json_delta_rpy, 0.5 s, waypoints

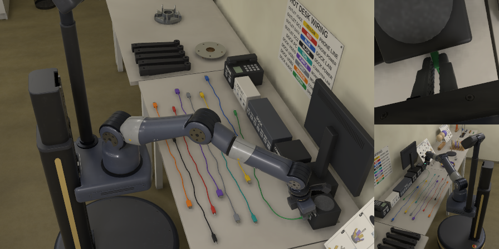R 632 -431 43, 29 -1 -96, 1 -100 1, 10. Base. Camera -40 -1261 1280, 21 73 -65, 97 -26 2

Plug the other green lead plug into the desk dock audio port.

{"arm": {"position": {"x": -0.7, "y": 0.5, "z": -0.4}, "rotation": {"roll": 0.4, "pitch": 0.3, "yaw": 0.2}, "grip": 0.23}, "base": {"forward": -0.1, "left": 0.0, "turn_left": 0.0}}
